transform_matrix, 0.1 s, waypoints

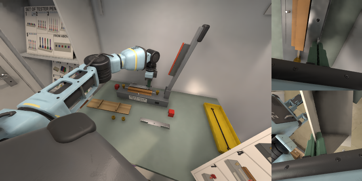R 353 -311 281, -41 28 -87, 72 -49 -50, 3. L 663 297 96, 1 -1 -100, 94 34 0, 2. Base. Head 37 39. Camera 173 51 485, 62 46 -63, 60 -80 0
right matrix: 0.561 0.717 -0.414 0.353 0.828 -0.487 0.279 -0.311 -0.002 -0.499 -0.866 0.281; gripper: 0.003
left matrix: -0.345 0.939 0.007 0.663 0.939 0.345 -0.012 0.297 -0.014 0.002 -1.000 0.096; gripper: 0.002
base: 0.000 0.000 0.000
head: 0.641 0.681

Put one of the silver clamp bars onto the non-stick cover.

right matrix: 0.555 0.720 -0.418 0.352 0.832 -0.480 0.278 -0.312 -0.001 -0.502 -0.865 0.281; gripper: 0.000
left matrix: -0.348 0.938 0.011 0.662 0.938 0.348 -0.012 0.297 -0.015 0.006 -1.000 0.079; gripper: 0.000
head: 0.624 0.672
